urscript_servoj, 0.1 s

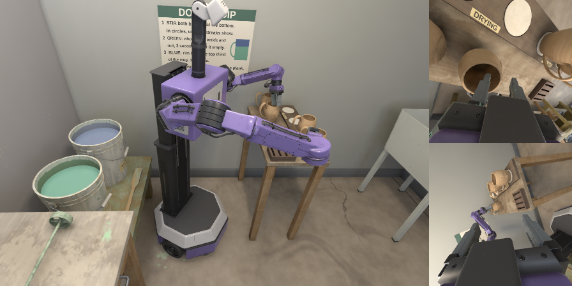R joints 122 27 41 71 40 -80 14, 586 -59 1091, -13 88 -45, 6 -45 -89, 94. L joints 143 130 58 109 -56 -126 81, 328 555 917, 24 -21 -95, 71 -63 32, 44. Torso joints 733. Base. Camera 573 -911 1629, -34 73 -60, 89 45 5
servoj([2.1260, 0.4663, 0.7110, 1.2349, 0.6953, -1.3903, 0.2403]) # right
rq_move(0) # right
servoj([2.5002, 2.2741, 1.0176, 1.9102, -0.9829, -2.1975, 1.4124]) # left
rq_move(135) # left
set_torso([0.733])
set_base([0.000, 0.000, 0.0000])

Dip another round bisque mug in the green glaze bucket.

servoj([2.1243, 0.4672, 0.7107, 1.2361, 0.6950, -1.3890, 0.2372]) # right
servoj([2.5503, 2.3279, 0.9204, 1.9036, -1.1064, -2.1237, 1.3442]) # left
set_torso([0.735])
set_base([0.000, 0.000, -0.0002])
